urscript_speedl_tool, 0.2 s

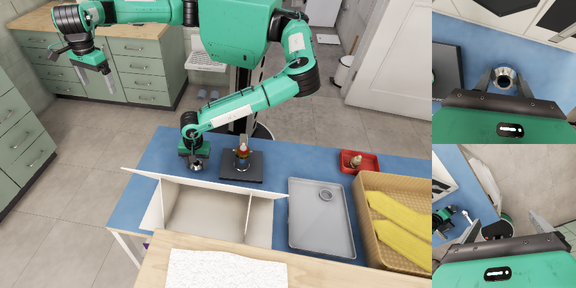R -399 458 712, 0 100 0, -90 0 44, 110. L -84 744 593, 1 100 -1, -99 1 13, 54. Camera 759, -1 72 69, 100 1 0

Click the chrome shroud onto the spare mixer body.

speedl(in_tool([0.000, 0.000, 0.000, 0.00, 0.00, 0.00]), a=5) # right
rq_move(0) # right
speedl(in_tool([0.000, -0.009, -0.019, 0.00, 0.00, 0.00]), a=5) # left
rq_move(163) # left
